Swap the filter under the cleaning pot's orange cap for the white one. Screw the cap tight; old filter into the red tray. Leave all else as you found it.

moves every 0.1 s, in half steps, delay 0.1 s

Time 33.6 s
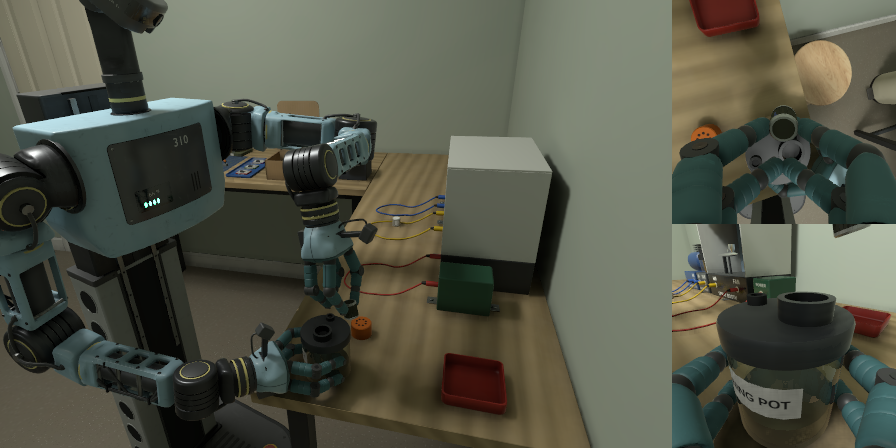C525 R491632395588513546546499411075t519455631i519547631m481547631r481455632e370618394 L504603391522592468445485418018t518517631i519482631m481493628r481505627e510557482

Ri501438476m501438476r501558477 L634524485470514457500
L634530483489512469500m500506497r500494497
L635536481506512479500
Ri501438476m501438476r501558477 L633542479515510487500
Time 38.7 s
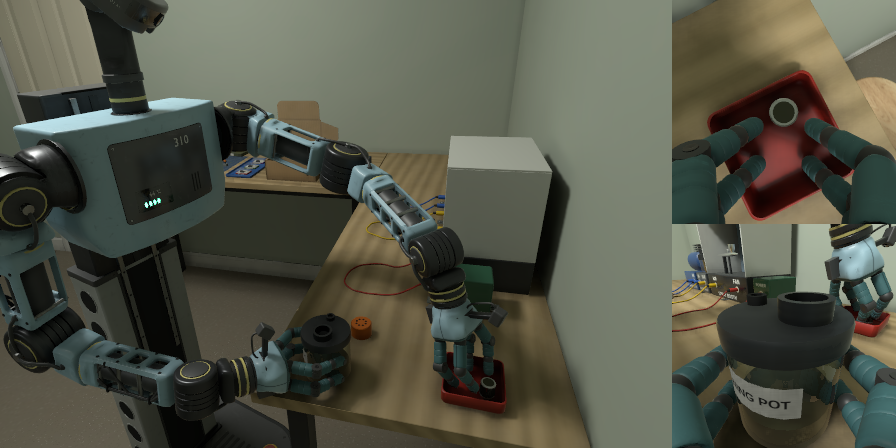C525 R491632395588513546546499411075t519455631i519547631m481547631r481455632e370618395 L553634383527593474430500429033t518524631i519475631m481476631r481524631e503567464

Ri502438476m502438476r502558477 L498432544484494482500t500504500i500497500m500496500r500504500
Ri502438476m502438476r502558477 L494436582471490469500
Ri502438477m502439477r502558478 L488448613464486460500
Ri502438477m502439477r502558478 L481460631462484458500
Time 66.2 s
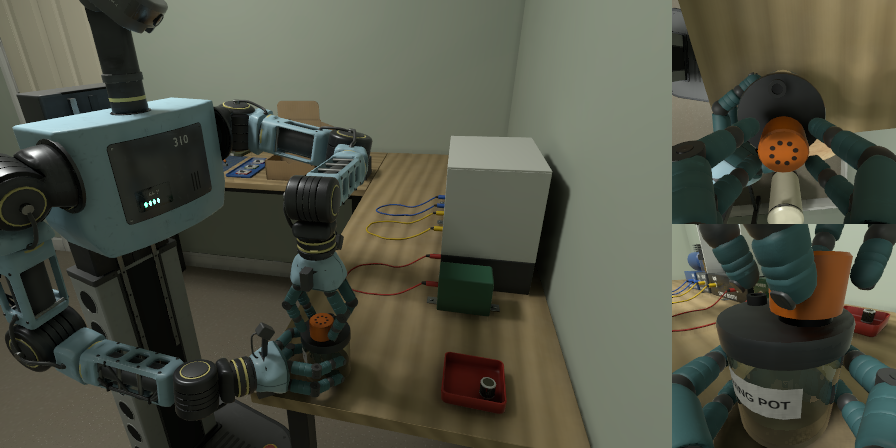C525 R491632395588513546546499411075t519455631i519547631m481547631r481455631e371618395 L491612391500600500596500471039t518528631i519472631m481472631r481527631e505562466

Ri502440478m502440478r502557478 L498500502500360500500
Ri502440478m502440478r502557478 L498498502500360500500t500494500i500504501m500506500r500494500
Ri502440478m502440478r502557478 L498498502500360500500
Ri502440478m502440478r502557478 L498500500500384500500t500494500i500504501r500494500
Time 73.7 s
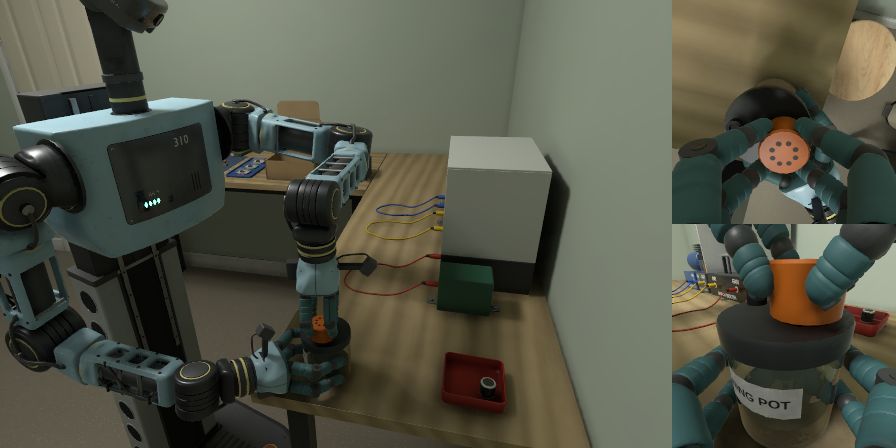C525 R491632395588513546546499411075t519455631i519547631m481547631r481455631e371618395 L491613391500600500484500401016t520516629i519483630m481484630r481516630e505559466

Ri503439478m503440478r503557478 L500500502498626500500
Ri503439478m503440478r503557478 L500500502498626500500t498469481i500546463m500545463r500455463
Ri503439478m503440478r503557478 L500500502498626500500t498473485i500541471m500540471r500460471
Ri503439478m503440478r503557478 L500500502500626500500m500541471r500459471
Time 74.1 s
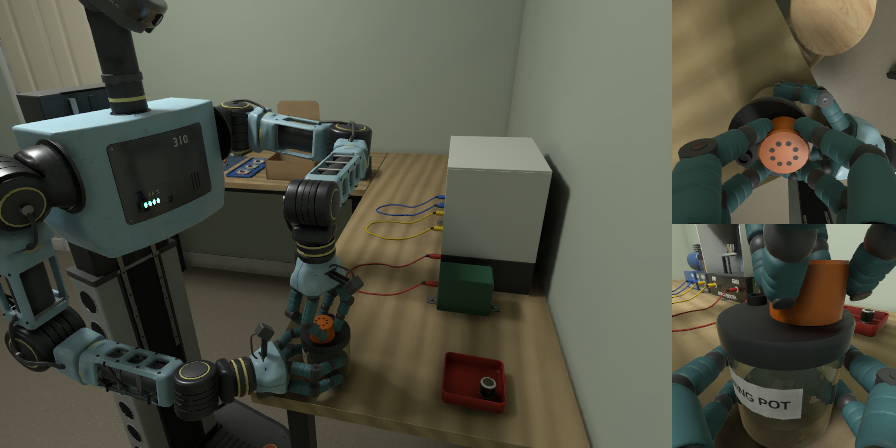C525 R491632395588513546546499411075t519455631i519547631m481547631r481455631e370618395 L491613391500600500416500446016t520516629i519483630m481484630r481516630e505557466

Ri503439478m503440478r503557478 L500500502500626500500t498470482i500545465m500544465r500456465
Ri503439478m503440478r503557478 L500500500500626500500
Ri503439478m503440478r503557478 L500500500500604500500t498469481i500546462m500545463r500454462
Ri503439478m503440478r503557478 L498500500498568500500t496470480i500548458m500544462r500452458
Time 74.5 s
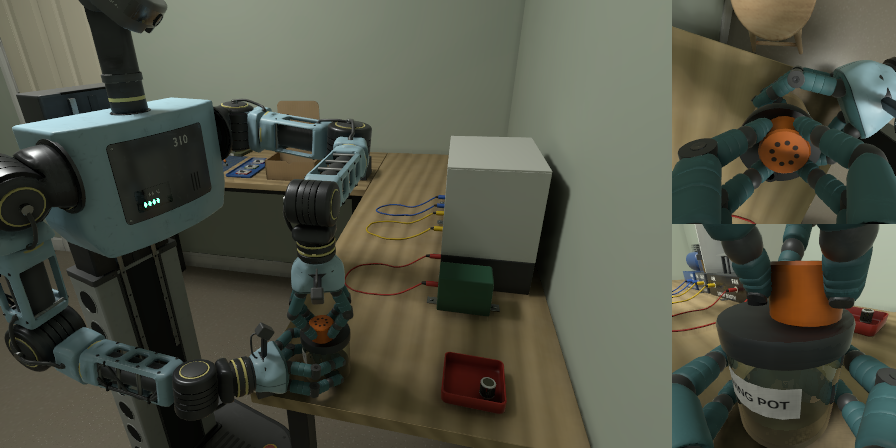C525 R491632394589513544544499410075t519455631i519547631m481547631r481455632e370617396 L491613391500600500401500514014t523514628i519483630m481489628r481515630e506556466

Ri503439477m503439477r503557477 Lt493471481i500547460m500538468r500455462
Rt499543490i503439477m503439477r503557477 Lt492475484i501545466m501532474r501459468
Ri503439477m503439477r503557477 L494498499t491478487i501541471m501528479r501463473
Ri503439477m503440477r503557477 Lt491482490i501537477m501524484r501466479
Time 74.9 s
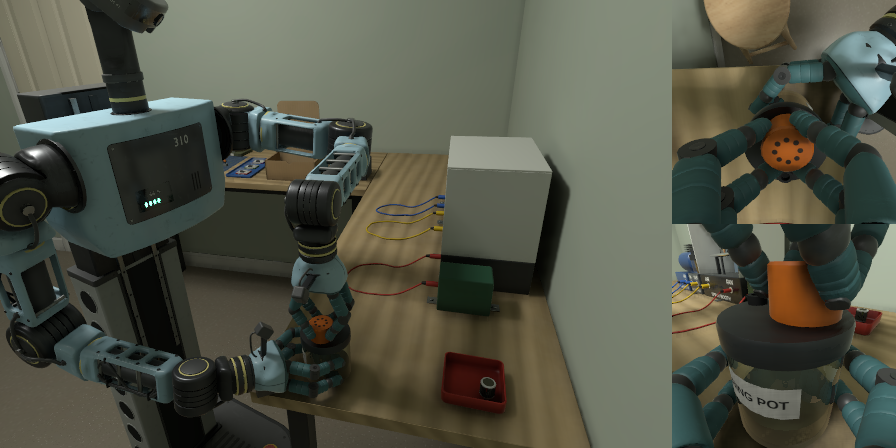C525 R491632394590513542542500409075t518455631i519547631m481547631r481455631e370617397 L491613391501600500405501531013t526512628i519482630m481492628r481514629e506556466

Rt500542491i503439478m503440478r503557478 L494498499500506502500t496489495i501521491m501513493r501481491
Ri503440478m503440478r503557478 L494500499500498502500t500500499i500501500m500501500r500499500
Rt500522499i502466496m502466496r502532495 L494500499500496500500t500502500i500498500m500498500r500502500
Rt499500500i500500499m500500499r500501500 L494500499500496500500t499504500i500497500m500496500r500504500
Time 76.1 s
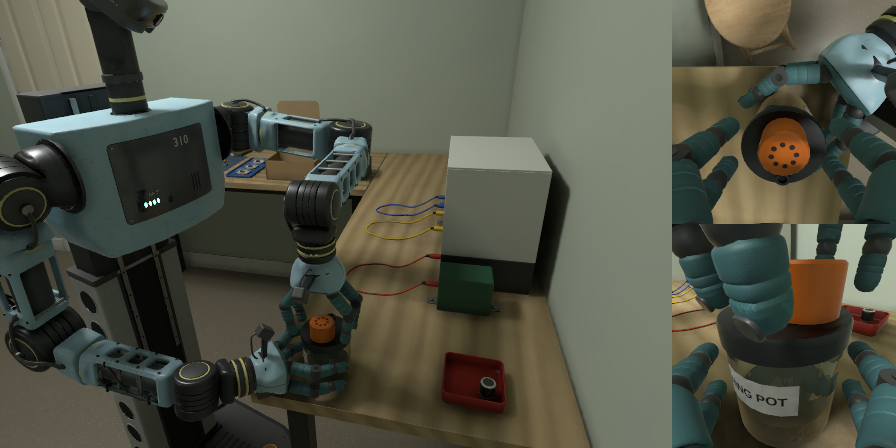C525 R491633395588513546546500411106t518439631i519561631m481560631r481440631e370618395 L491613391500600500404500528072t519544631i519456631m481453630r481542631e506556466

L498494500i500501500
L498486500
L498466502
L495446508498496500500
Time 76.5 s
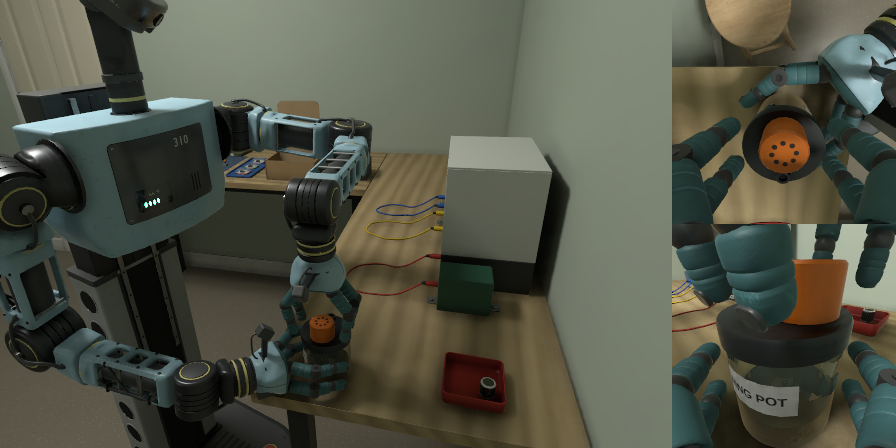C525 R491633395588513546546500411105t518440631i519561631m481560631r481439631e370618395 L491612391500600500404500528071t519544631i519456631m481457631r481542631e506556466

R494498499 L490426521490482497500
R484496494500500502500 L480414540479460492500
R467492485 L472408559469438491500
R446490474498500504500 L464408575461424492500
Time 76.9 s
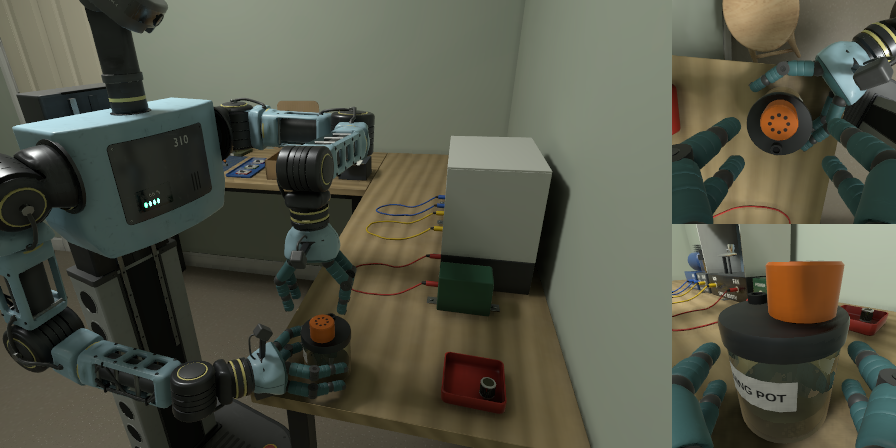C525 R490632394588514546546500411105t518440631i519561631m481560631r481439631e370617395 L489600394504600492401505515071t519543631i519457631m481457631r481542631e507551470

R429476465495500510500 L462414577458424498500
R420458460490500517500 L465424571460430502500
R422432460485500529500e438480461 L472440555466444503500
R425410462480500538500e455482447 L480458540476460504500
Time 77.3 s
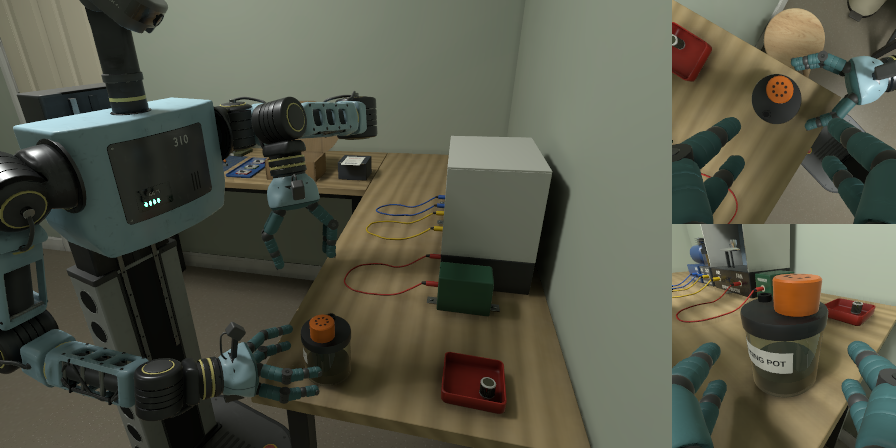C525 R476626387586524545546500411105t518440631i519561631m481560631r481440631e357615391 L483584407514594470406504467071t519543631i519457631m481457631r481542631e511546490

R439400464477500544500e485490434 L488476523486476503500
R453408463477500544500e514498421 L493488511
R469428465480500536500
R485452468485500527500
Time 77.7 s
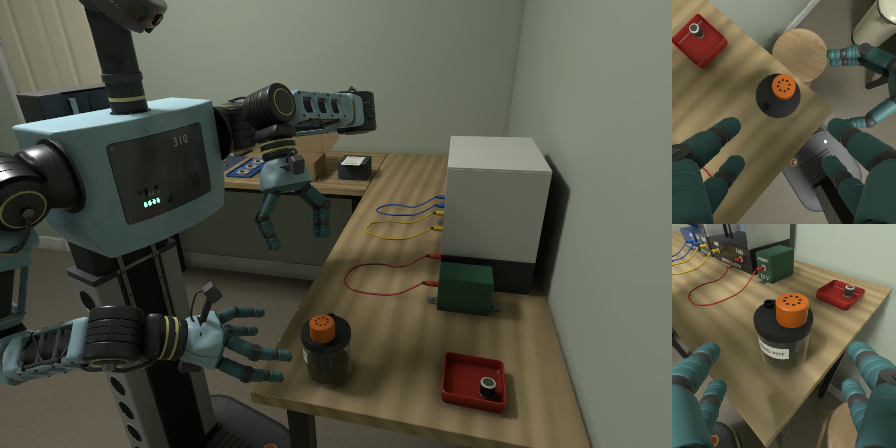C525 R467612381577550540546500411105t518440631i519561631m481560631r481440632e357613379 L482581410517592465410500457071t519543631i519457631m481457631r481542631e511545494

R494472477490500517500
R499486488
hold
hold
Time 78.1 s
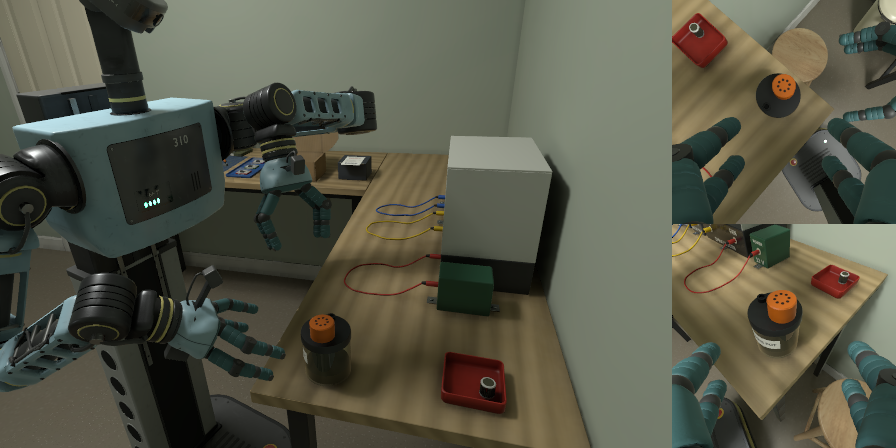C525 R466608378573557538546500411105t518440631i519561631m481560631r481440632e361613373 L482581410517592465410500457071t519543631i519457631m481457631r481542631e511545493

hold
hold
hold
hold
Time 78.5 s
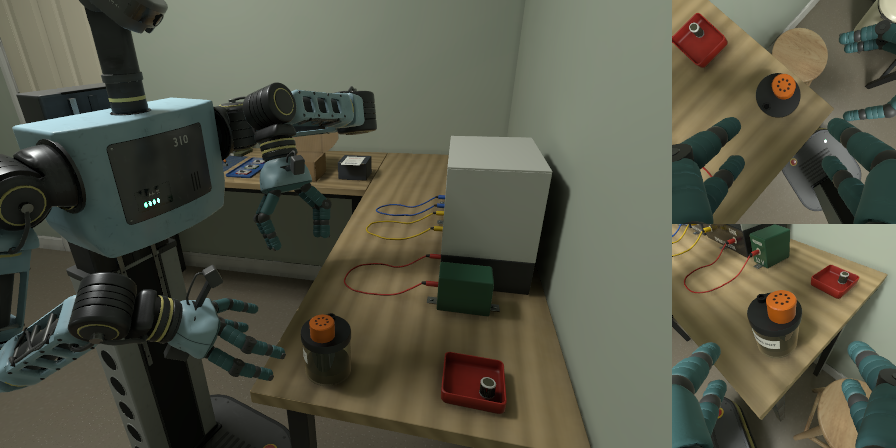C525 R466608378573557538546500411105t518440631i519561631m481560631r481440632e361613373 L482581410517592465410500457071t519543631i519457631m481457631r481542631e511545493

hold
hold
hold
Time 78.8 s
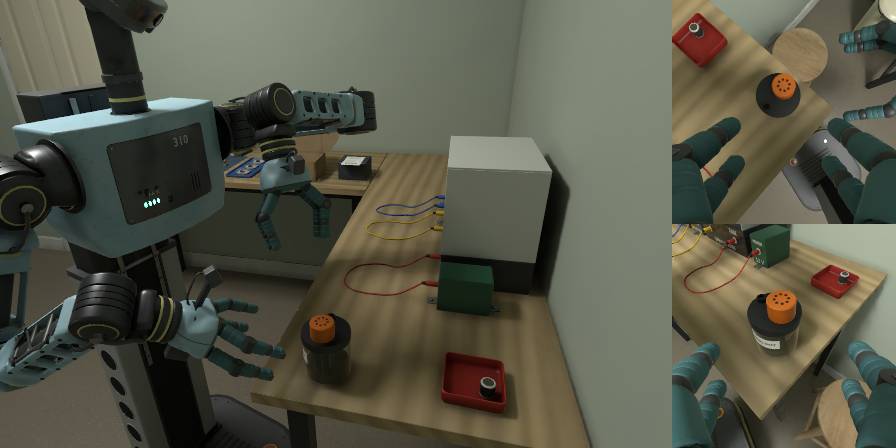C525 R466608378573557538546500411105t518440631i519561631m481560631r481440632e361613373 L482581410517592465410500457071t519543631i519457631m481457631r481542631e511545493

hold
hold
hold
R498498502
done
